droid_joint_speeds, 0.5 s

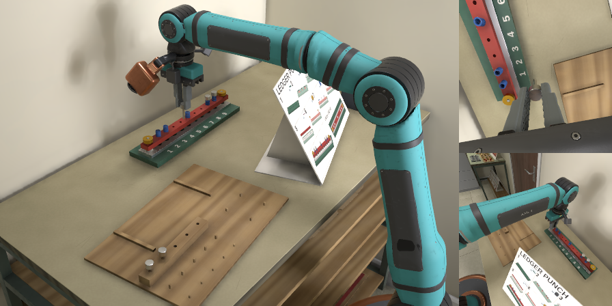R joints -5 12 79 1 89 -89, 778 69 178, 0 1 -100, -100 -7 0, 17. Base. Camera -143 1001 878, 53 -65 -55, -78 -63 0

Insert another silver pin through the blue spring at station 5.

[0.22, 0.24, -0.23, 0.00, -0.01, -0.22, 1.00, 0.000, 0.000, 0.000]
